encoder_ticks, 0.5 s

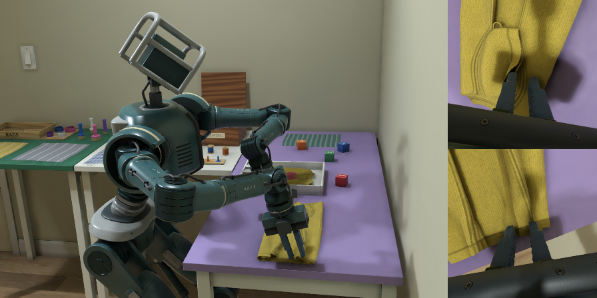R joints 93 53 -101 113 74 -73 -29, 476 -215 804, 28 2 -96, 96 4 28, 20. L joints 85 25 -93 124 62 -93 13, 391 48 811, 38 2 -92, -92 -6 -38, 18. Torso joints 266. Base. Camera 646 -1453 1497, -26 92 -31, 96 26 -5
3104,2655,904,3337,2891,1220,1715,20,3020,2333,987,3455,2751,994,2191,18,266,0,0,2048

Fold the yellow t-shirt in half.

3109,2637,919,3301,2987,1160,1736,23,3009,2329,1015,3467,2798,975,2253,21,266,0,0,2048
